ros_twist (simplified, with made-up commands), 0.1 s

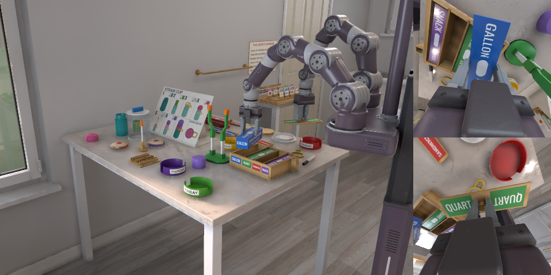R 355 -302 1068, 1 1 -100, -70 -72 -1, 17. L 506 18 1052, -1 0 -100, 100 4 -1, 57. Base. Camera -141 1496 1555, 49 -82 -32, -86 -51 0

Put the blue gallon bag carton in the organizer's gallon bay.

right_twist: {linear: {x: 0.000, y: 0.000, z: 0.000}, angular: {x: 0.00, y: 0.00, z: 0.00}}
right_gripper: {position: 0.011}
left_twist: {linear: {x: 0.022, y: -0.095, z: -0.087}, angular: {x: 0.03, y: 0.02, z: -0.66}}
left_gripper: {position: 0.054}
cmd_vel: {linear: {x: 0.000, y: 0.000}, angular: {z: 0.00}}
